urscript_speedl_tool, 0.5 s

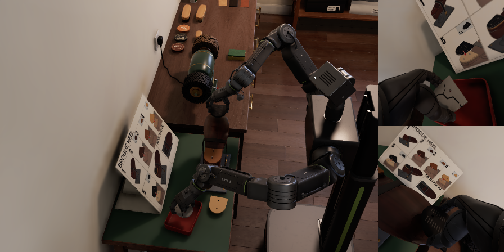R 99 1242 1405, 0 100 0, -99 0 15, 62, tips 13 4 105, 20 79 107, 4 78 105, -8 36 47, -18 35 43. L -52 1387 1004, 0 100 0, 94 0 34, 62, tips 13 -3 105, 20 -78 105, 6 -78 105, -9 -36 47, -18 -35 43. Base. Camera 1461, -2 69 72, 100 2 0

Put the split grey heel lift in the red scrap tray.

speedl(in_tool([0.000, 0.000, 0.000, 0.00, 0.00, 0.00]), a=5) # right
rq_move(109) # right
set_thumb([0.000, 0.000, 0.000]) # right
set_index([0.000, 0.000, 0.000]) # right
set_middle([0.000, 0.000, 0.000]) # right
set_ring([0.000, 0.000, 0.000]) # right
set_little([0.000, 0.000, 0.000]) # right
speedl(in_tool([0.000, 0.000, 0.077, 0.00, 0.00, 0.00]), a=5) # left
rq_move(106) # left
set_thumb([0.000, 0.000, 0.000]) # left
set_index([0.000, 0.000, 0.000]) # left
set_middle([0.000, 0.000, 0.000]) # left
set_ring([0.000, 0.000, 0.000]) # left
set_little([0.000, 0.000, 0.000]) # left
set_base([0.000, 0.000, 0.000])
